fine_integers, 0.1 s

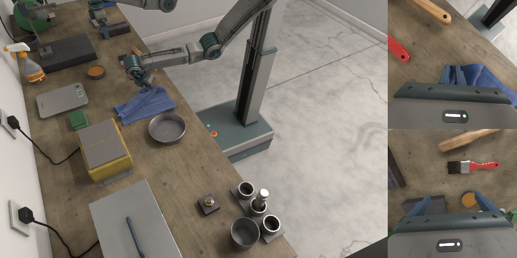R 724 -241 184, 0 0 -100, 0 100 0, 110. L 610 57 18, -32 -28 -91, -66 75 0, 12. Camera 819 1046 910, -26 -56 -79, -91 42 0
72393,-24092,18400,6,-31395,8,11000,61037,5656,1768,9528,-25519,2167,1218

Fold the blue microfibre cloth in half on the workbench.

72395,-24074,18420,7,-31407,20,11000,60557,6090,1440,9527,-25515,2164,713
